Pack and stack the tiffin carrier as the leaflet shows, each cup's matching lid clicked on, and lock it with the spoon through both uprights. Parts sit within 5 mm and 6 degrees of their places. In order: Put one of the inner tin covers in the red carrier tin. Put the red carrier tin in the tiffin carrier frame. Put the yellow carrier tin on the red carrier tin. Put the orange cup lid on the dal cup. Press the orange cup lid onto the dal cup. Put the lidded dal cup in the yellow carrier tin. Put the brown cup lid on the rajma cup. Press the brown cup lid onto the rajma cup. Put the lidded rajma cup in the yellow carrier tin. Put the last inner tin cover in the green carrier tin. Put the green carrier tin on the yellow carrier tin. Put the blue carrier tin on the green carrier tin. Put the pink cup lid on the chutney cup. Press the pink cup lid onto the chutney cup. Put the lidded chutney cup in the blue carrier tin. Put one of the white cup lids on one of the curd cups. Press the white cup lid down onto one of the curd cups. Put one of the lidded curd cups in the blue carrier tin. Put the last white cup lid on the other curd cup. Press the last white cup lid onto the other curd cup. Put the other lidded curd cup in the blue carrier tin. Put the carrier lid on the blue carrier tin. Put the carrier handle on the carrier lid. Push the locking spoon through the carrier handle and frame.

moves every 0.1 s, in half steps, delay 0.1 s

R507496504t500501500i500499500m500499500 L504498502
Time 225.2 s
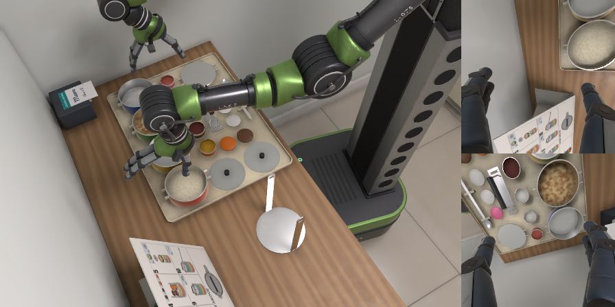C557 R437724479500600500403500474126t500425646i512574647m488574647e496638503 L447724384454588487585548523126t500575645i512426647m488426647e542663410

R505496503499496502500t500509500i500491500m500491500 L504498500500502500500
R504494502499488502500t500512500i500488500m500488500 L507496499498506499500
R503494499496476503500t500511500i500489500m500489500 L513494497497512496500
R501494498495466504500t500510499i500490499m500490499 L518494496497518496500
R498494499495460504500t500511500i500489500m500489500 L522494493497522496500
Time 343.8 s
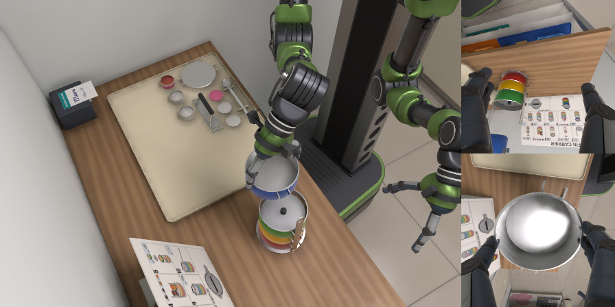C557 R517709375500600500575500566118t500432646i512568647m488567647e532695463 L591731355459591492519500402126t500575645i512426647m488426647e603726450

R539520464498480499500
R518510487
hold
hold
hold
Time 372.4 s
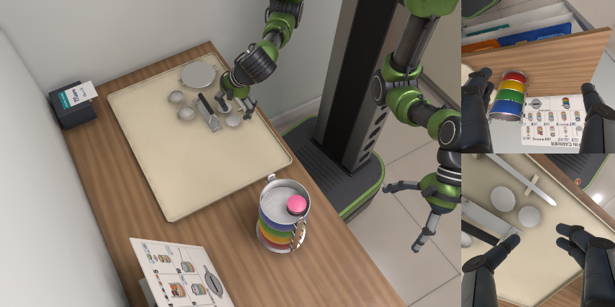C557 R493761459501600500592499462053t500464646i512534647m488534647e535726531 L591731355458591492519500402126t500575645i512426647m488426647e603726450

R488518519500508500500
R497504505
hold
hold
hold
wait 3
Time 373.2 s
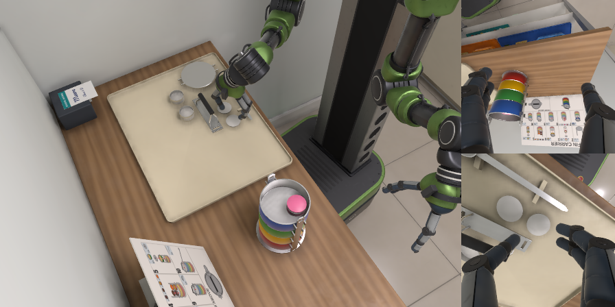C557 R490765463501600500590499457053t500464646i512534647m488534647e536726534 L591731355458591492519500402126t500575645i512426647m488426647e603726450

R502518501
R504538502
R503550504
R503548504
R501544503
R501538503
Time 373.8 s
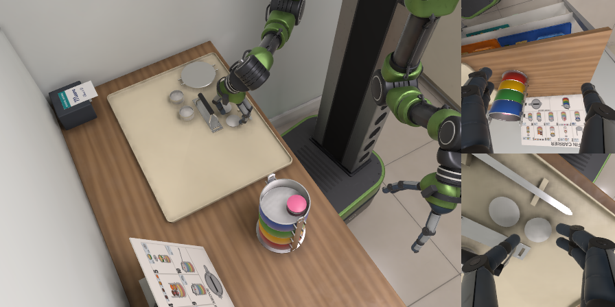C557 R491772463501600500590499457053t500464646i512534647m488534647e536726535 L591731355458591492519500402126t500575645i512426647m488426647e603726450

R501526503
hold
Rt500504500i500496500m500496500
Rt500505500i500495500m500495500
hold
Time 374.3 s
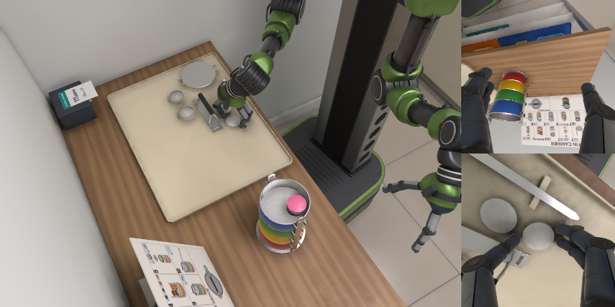C557 R491777463501600500590499457052t500464645i512534647m488534647e537726536 L592731355458591492519500402126t500575645i512426647m488426647e603726450

Rt500505500i500495500m500495500
Rt500505500i500495500m500495500
Ri500495500
Rt500505500i500495500
Rt500502500i500499500m500499500
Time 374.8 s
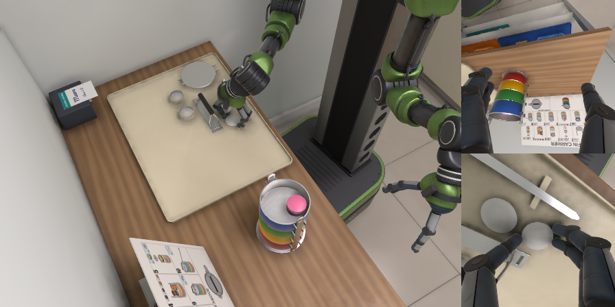C557 R491777463501600500590499457043t500468645i512528647m488527647e537726536 L591731355458591492519500402126t500575645i512426647m488426647e603726450

Rt500505499i500499499m500496499
hold
Ri500498499
R502502501i500498500
R502500501
R502494501
R501484503
R497462505
R493440510
R479422519
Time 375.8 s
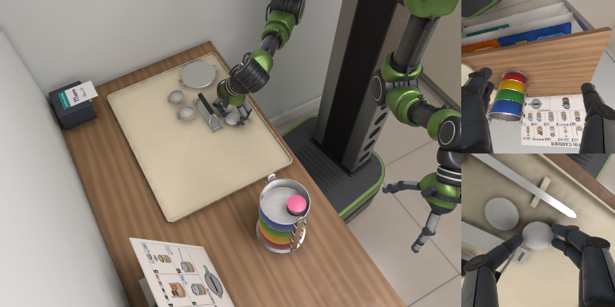C557 R490773463501600500590499457041t500469645i512527646m488527646e537726536 L591731355459591492519500402126t500575645i512426647m488426647e603726450

R461414527
R437418531
R417432527
R395454516
R383476505
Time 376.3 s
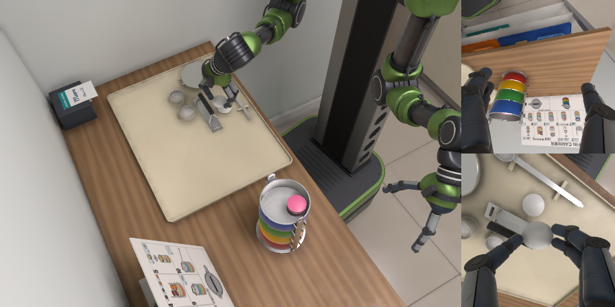C557 R476756468502600499590498457041t500469645i512527646m488527646e534726531 L591731355458591492519500402126t500575645i512426647m488426647e603726450

R381504495
R388528490
R409546494
R436550498
R465538502
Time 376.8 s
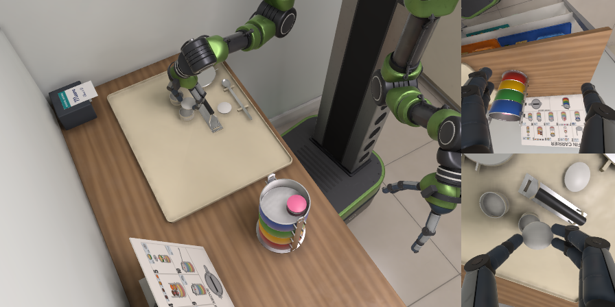C557 R454761467502600500590498457041t500469645i512527646m488527646e525725522 L591731355459591492519500402126t500575645i512426647m488426647e603726450

R486520502
hold
hold
hold
R504510506
R506520510
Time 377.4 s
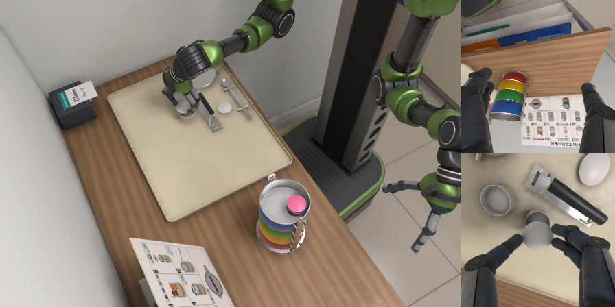C557 R452763467501600500590499457041t500469645i512527646m488527646e525725521 L591731355458591492519500402126t500575645i512426647m488426647e603726450

R508526511
R506526510
R504524506
R503522504
R503514504
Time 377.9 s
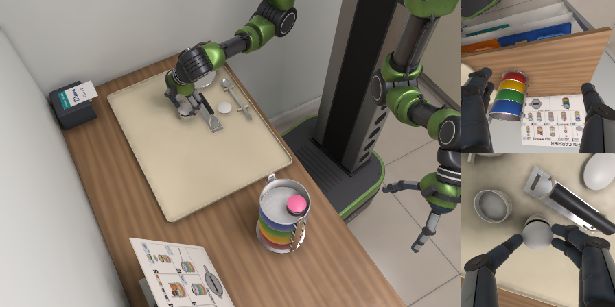C557 R453769469501600500590499457041t500469645i512527646m488527646e527725523 L591731355458591492519500402126t500575645i512426647m488426647e603726450

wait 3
Rt500502500i500499500m500498500
Rt500501500i500500501m500499500
Rt500498500i500502500m500502500
Rt500497500i500503500m500503500
Rt500497500i500504500m500503500
Ri500503500
Ri500503500m500504500
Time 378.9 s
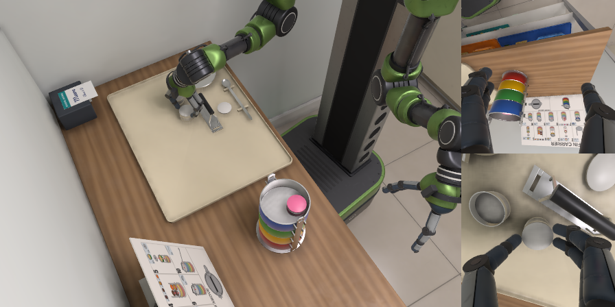C557 R453770469501600500590499457047t500466645i512531647m488530647e527725524 L591731355458591492519500402126t500575645i512426647m488426647e603726450

hold
R494492504i500502500
R481478511
R467474517499500502500
R458488521
R463508519501500503500
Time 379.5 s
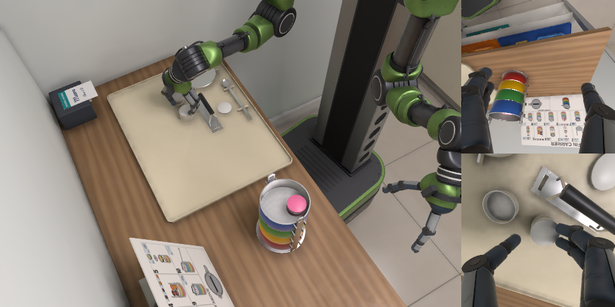C557 R449768471501600499590499457051t500465645i512533647m488533647e526725523 L591731355458591492519500402126t500575645i512426647m488426647e603726450

R477524513
R492526507
hold
R500512504
R498494504i500498501m500498501
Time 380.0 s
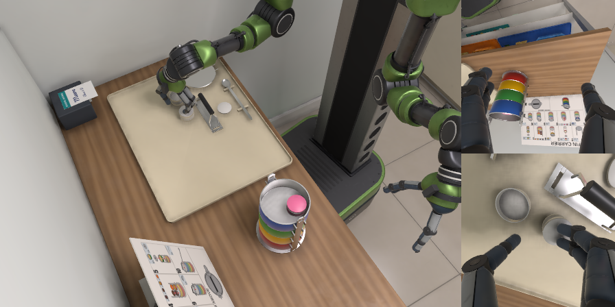C557 R445769473501600499590499457052t500465645i512535646m488535646e524725522 L592731355458590492519500402126t500575645i512426647m488426647e603726450

R507484499i500497501
R524484492
R539486486500500500500i500499500
R544492484
R534494486498500499500i500501500
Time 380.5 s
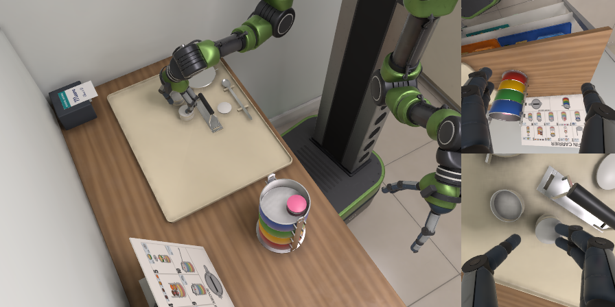C557 R449767471501600500590499457050t500465645i512533647m488533647e525725523 L591731355459591492519500402126t500575645i512426647m488426647e603726450

R520498492m500501500
R508500497
hold
hold
hold
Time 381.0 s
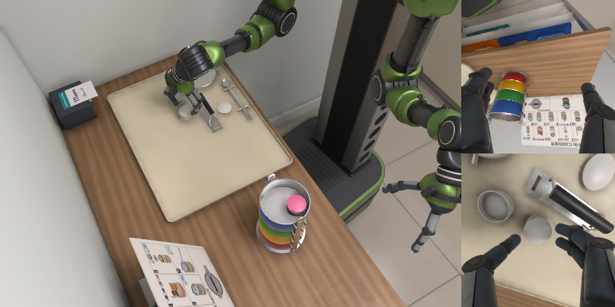C557 R452767469501600499590499457051t500465645i512533647m488534647e527725524 L591731355459591492519500402126t500575645i512426647m488426647e603726450

R501508503
R500518504
R500524504
R500522504
R499514502
hold
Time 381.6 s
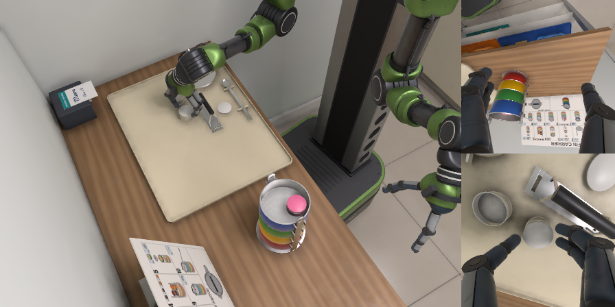C557 R452770470501600499590499457051t500465645i512533647m488534647e527725524 L591731355459591492519500402126t500575645i512426647m488426647e603726450

hold
R502500501
Rt500504501i500495500m500495500
hold
Rt500505500i500495500m500495500
Rt500506500i500495500m500495500
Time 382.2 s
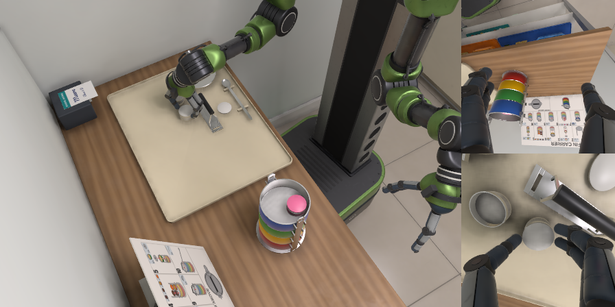C557 R452771470501600499590499457046t500468646i512530647m488531647e527725524 L591731355458591492519500402126t500575645i512426647m488426647e603726450

Rt500504499i500497499m500497499
Rt500506499i500495499m500495499
Rt500509497i500493498m500493498
hold
R501496503t500509497i500492498m500492498
R501492503t500509498
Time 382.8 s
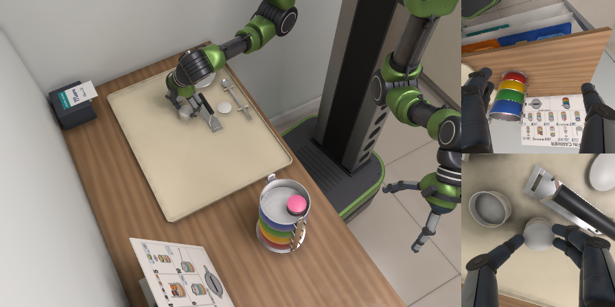C557 R452771470501600499590499457040t500471645i512528647m488529647e527725524 L591731355459591492519500402126t500575645i512426647m488426647e603726450

R499484502
R500472500
R501464494
R504462484
R513460475501502498500
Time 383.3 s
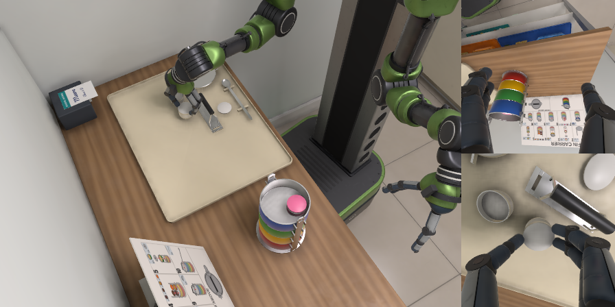C557 R452766469501600499590499457040t500471645i512528646m488528647e527725524 L591731355458591492519500402126t500575645i512426647m488426647e603726450

R523454469
R533452467
R535456466
R529466474
R517480484
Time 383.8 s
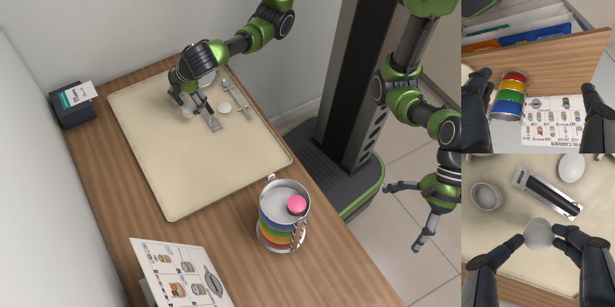C557 R458757462501600499590498456040t500471645i512528646m488528647e525725520 L591731355459591492519500402126t500575645i512426647m488426647e603726450

hold
hold
hold
R514484478500488500500
R527468451500478500500
R540452422500466500500
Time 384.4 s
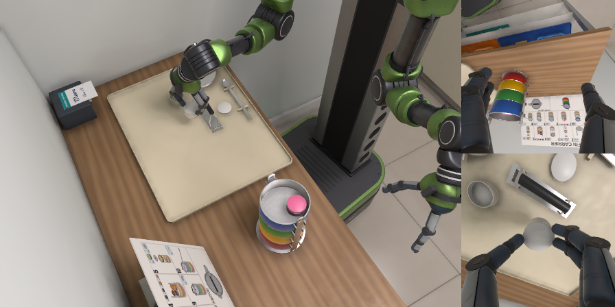C557 R459755460502600500590498457040t500471645i512528646m488528647e524724518 L591731355459591492519500402126t500575645i512426647m488426647e603726450

R546444407500462500500
R549442397498456499500
R550442393498456499500
R549444392498454499500
R547446391500454500500
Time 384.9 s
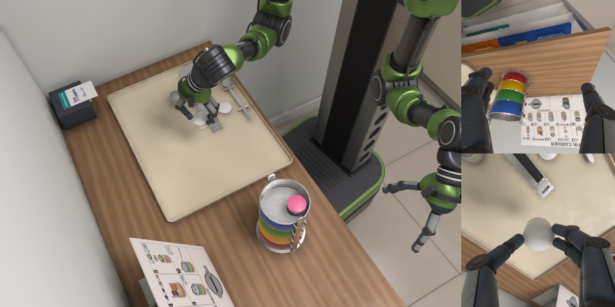C557 R468744439502600500599498485040t500471645i512528646m488528647e522722507 L591731355459591492519500402126t500575645i512426647m488426647e603726450

R548446390498454499500
R548448390498454499500
R550450389498454499500
R550452389497456501500
R552454390497456501500
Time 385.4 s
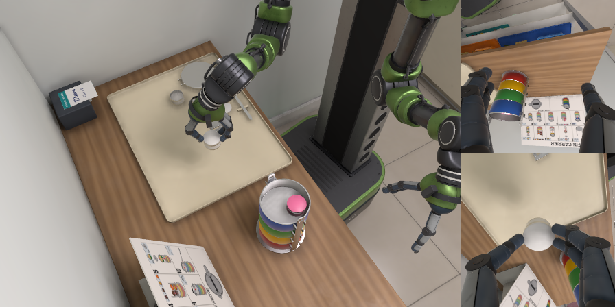C557 R478733414502600501598498520040t500471645i512528646m488528647e521715490 L591731355459591492519500402126t500575645i512426647m488426647e603726450

R556454392498456499500
R559456393498454499500
R564458393498454499500
R571464397498454499500
R575466402498456499500
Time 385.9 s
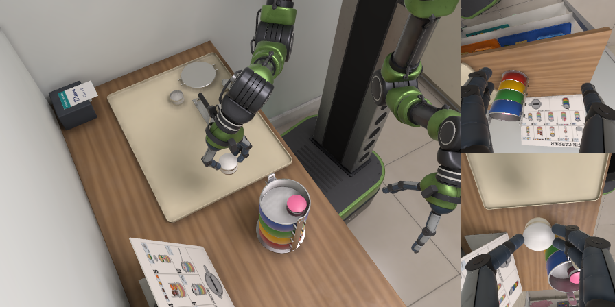C557 R490724389501600502586498552040t500471645i512528646m488528647e522704474 L591731355459591492519500402126t500575645i512426647m488426647e603726450

R581474413497456501500
R584480424497458501500
R584492446498460499500
R577504468498466499500
R569516493498474499500
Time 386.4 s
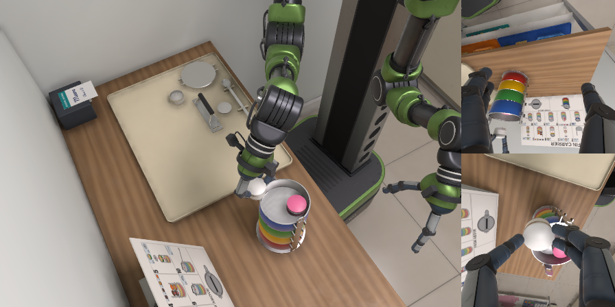C557 R509719369501600502562498578040t500471645i512528646m488528647e529694462 L591731355458591492519500402126t500575645i512426647m488426647e603726450

R560522511498480499500
R537516515
R519508512
hold
hold
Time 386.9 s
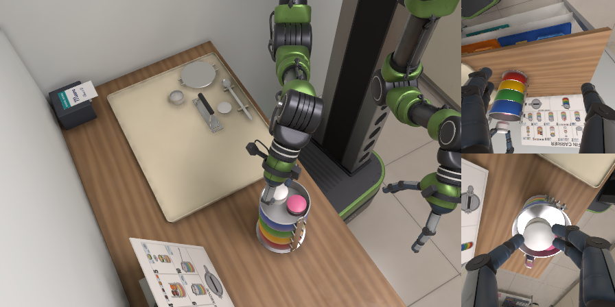C557 R519722369501600501553499585040t500471645i512528646m488528647e532697464 L591731355458591492519500402126t500575645i512426647m488426647e603726450

hold
R499514502
R499530502
R498540504
R498538504
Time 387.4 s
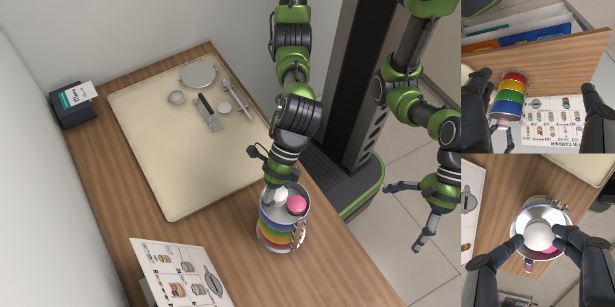C557 R519726369501600502553498585040t500471645i512528646m488528647e532697465 L591731355458591492519500402126t500575645i512426647m488426647e603726450

R500536504
R501534503
R501532503
R501528503
R501520503
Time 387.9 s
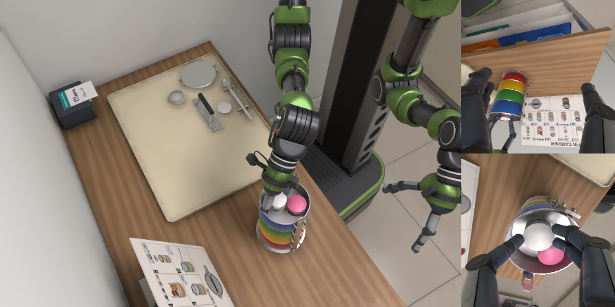C557 R519734369501600502553498585040t500471645i512528646m488528647e532700467 L591731355458591492519500402126t500575645i512426647m488426647e603726450

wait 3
Rt500506499i500494499m500494499
Rt500502500i500498500m500498500
Rt500499500i500501500m500501500
Rt500498500i500502500m500502500
hold
hold
R500498504
R500488504
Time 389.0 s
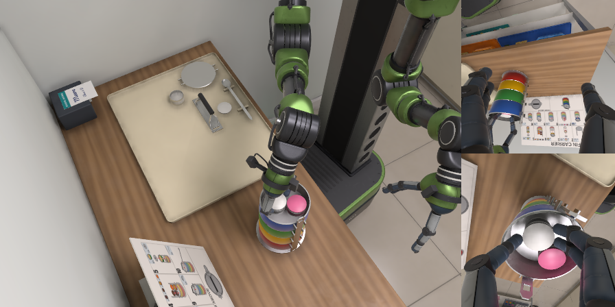C557 R519736369501600501553498585045t500468645i512530647m488530647e532700468 L591731355458591492519500402126t500575645i512426647m488426647e603726450

R500476504t500503500i500498500m500498500
R501466503493500505500t500506499i500495499m500495499
R502466501484500510500t500513497i500490498m500489498
R500476500475498514500t500503500i500498500m500497500
R498486499468498518500t500497501i500502501m500502501
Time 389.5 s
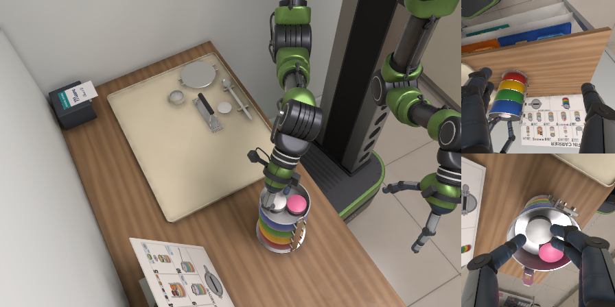C557 R519731369497600496553505585031t500476644i512524645m488524646e533701468 L591731355458591492519500402126t500575645i512426647m488426647e603726450

R496492495465498520500m500505501
R495494493465498520500
R490494488470498518500
R489498486477498515500i500501500
R492508489484500510500
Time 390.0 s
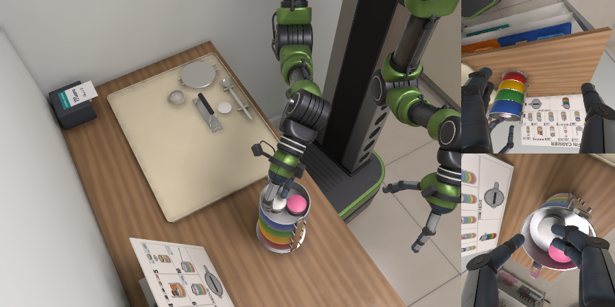C557 R517729366484595472549532581039t500471645i512527647m488528647e535709478 L591731355458591492519500402126t500575645i512426647m488426647e603726450

R496520495
R499518502497500501500
R500508500
R502504487
R502504470
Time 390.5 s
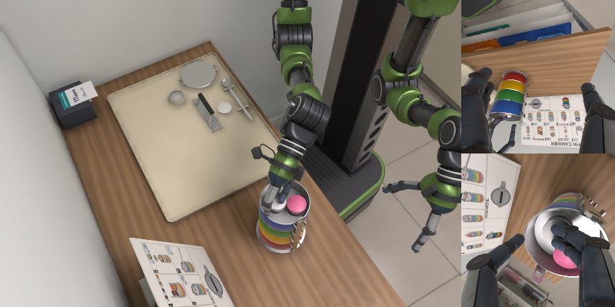C557 R516731365481593468547538580039t500471645i512527646m488527646e535710480 L591731355458591492519500402126t500575645i512426647m488426647e603726450

R503504459
R504504457i500502501m500502501
R504504471
R502502487i500503501
R501494498
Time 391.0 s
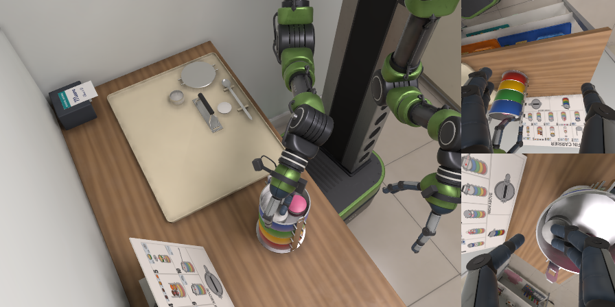C557 R516731357481593468547537580038t500471645i512526646m488527646e535705473 L591731355458591492519500402126t500575645i512426647m488426647e603726450

R501484503i500504501m500503501
R501468503m500503501
R501456503i500501500m500501500
R501464503i500499500m500499500
hold
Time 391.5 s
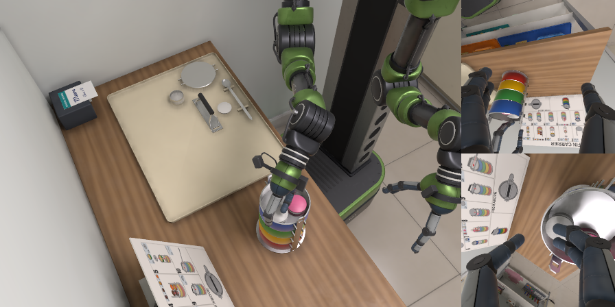C557 R517726357481593468548537580041t500471645i512530647m488529647e536704472 L591731355458591492519500402126t500575645i512426647m488426647e603726450

hold
hold
hold
R489478521503508499500t500493500i500506499m500506499
R478456543504516497500
R465442572507528495500i500505500m500506500
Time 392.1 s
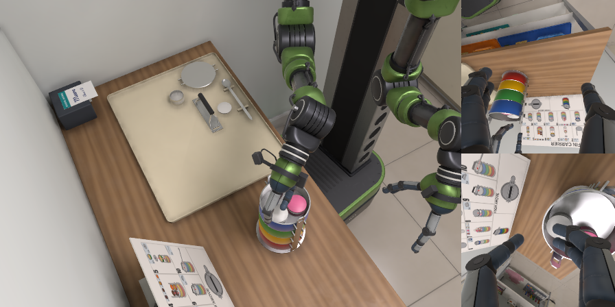C557 R516723358480593469549537579045t500468645i512531647m488530647e535704472 L591731355458591492519500402126t500575645i512426647m488426647e603726450

R457444593508536493500
R453460609508542493500
R453478618509544491500
R456500621511544492500
R459514623511544492500
